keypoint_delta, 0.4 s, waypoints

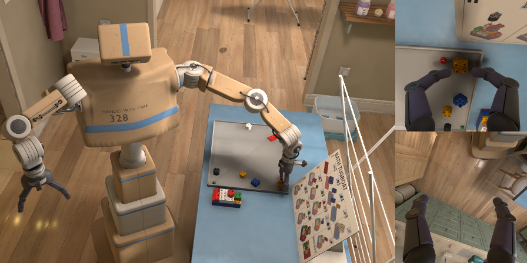R -450 1064 838, 0 100 0, 92 0 40, 126, tips 0 -74 146, 0 74 147. L 458 1391 1258, 0 100 0, 1 0 -100, 35, tips 0 26 130, 0 -25 131. Base. Camera 1431, 3 66 75, 100 -5 0

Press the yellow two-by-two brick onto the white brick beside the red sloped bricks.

Ri500500500 L498513500500501500500501500i500501499 B500500500
